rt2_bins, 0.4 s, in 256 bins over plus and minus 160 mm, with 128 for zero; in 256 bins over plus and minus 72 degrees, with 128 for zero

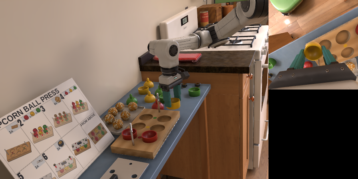R 665 4 96, 0 0 -100, 41 91 -1, 58. Base. Camera 388 1077 598, 36 -86 -36, -93 -33 -14

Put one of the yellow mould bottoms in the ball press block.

0 173 183 126 128 127 106 125 128 128 128
